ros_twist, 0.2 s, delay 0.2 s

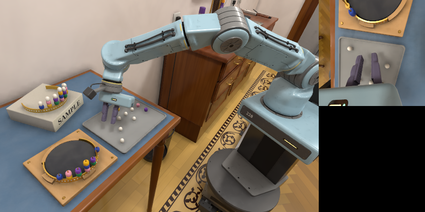R 741 -222 841, 34 31 -89, 65 -76 -1, 20. Camera 905 257 1289, -49 -62 -61, -83 55 10

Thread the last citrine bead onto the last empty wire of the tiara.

twist: {linear: {x: -0.135, y: -0.159, z: -0.013}, angular: {x: 0.06, y: -0.07, z: 0.12}}
gripper: {position: 0.020}
